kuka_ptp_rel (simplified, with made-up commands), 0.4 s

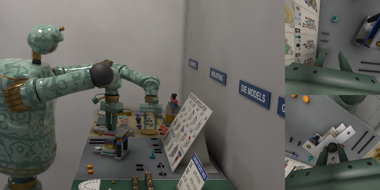R joints 117 9 -105 102 -100 89 -160, 409 17 986, -1 0 -100, -67 74 1, 29. L joints 110 17 -114 65 -85 83 -79, 599 93 962, -2 -19 -98, -100 10 0, 39. Torso joints 296. Base. Camera 441 -1476 1426, 7 98 -19, 100 -7 3

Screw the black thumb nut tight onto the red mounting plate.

R: PTP_REL {A1 -2.29, A2 0.80, A3 2.46, A4 0.41, A5 -3.79, A6 3.10, A7 38.15}
R: GRIP(17.8)
L: PTP_REL {A1 0.27, A2 0.08, A3 0.04, A4 0.18, A5 -0.01, A6 0.13, A7 0.06}
SET_torso({t1 -1.6})
